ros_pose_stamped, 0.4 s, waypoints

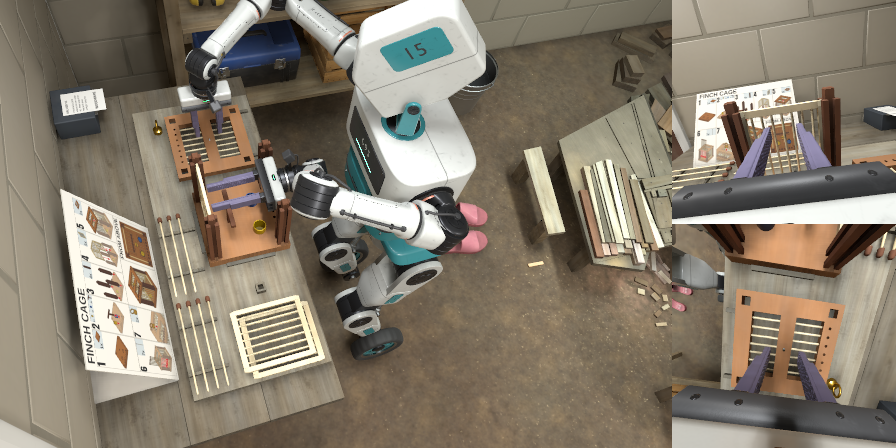R 460 -320 952, 0 0 -100, 100 -1 0, 50. L 502 -51 1041, 100 -2 -8, -2 -100 0, 46. Base. Camera 612 706 2328, -26 -41 -87, -94 32 12
right_pose: {position: {x: 0.4599, y: -0.3196, z: 0.9519}, orientation: {x: -0.712, y: -0.703, z: -0.001, w: 0.002}}
right_gripper: {position: 0.0496}
left_pose: {position: {x: 0.5019, y: -0.0508, z: 1.0405}, orientation: {x: 0.735, y: -0.007, z: 0.679, w: 0.004}}
left_gripper: {position: 0.0457}
base: {forward: 0.0000, left: 0.0000, turn_left: 0.000}

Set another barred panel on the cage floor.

right_pose: {position: {x: 0.4598, y: -0.3196, z: 0.9520}, orientation: {x: -0.712, y: -0.703, z: -0.001, w: 0.002}}
left_pose: {position: {x: 0.4941, y: -0.0425, z: 1.1316}, orientation: {x: 0.748, y: 0.015, z: 0.663, w: 0.015}}
base: {forward: 0.0001, left: 0.0000, turn_left: 0.000}
